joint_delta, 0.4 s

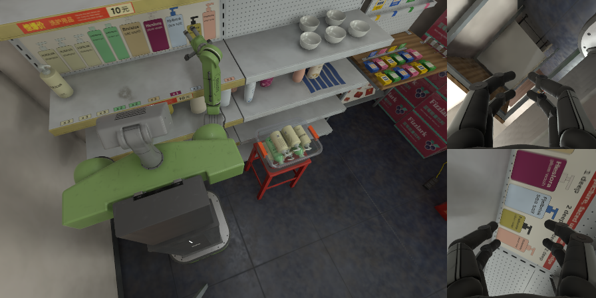R joints 19 19 76 67 57 -111 11, 650 -299 1206, 95 6 -31, 28 33 90, 78, tips 18 -47 146, 18 47 146, -18 46 146, -18 -47 147. L joints 1 -23 21 34 113 144 -106, -66 234 467, -97 14 -19, 4 -71 -71, 20, tips 18 18 146, 18 -18 147, -18 -18 147, -18 18 147. Torso joints 530. Base. Camera -298 -112 1863, 44 -16 -88, -34 -94 0

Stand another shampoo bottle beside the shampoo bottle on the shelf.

R504499501503495496492501t500500500i500500500m500500500r500500500 L499500500500500500500499t500500500i500501500m500500500r500500500 B500500500
